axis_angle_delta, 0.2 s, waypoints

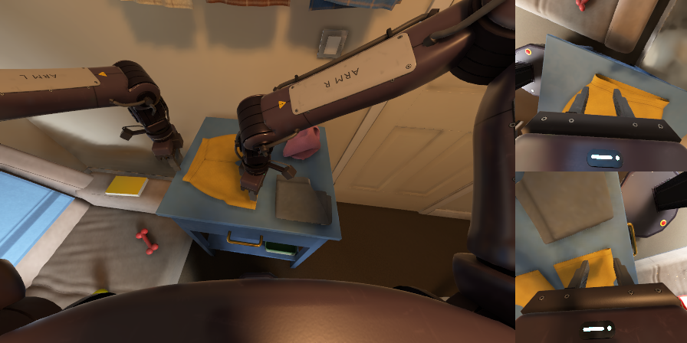R 407 -2 96, 0 0 -100, -93 37 0, 45. L 525 273 99, 0 0 -100, 99 13 0, 45. Base. Camera 130 0 562, 60 -1 -80, -2 -100 0

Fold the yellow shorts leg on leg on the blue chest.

right position: -0.1 1.2 -1.4; rotation: -0.01 0.01 1.00 5.5
left position: -0.1 -0.2 -1.5; rotation: -0.01 0.01 -1.00 6.5
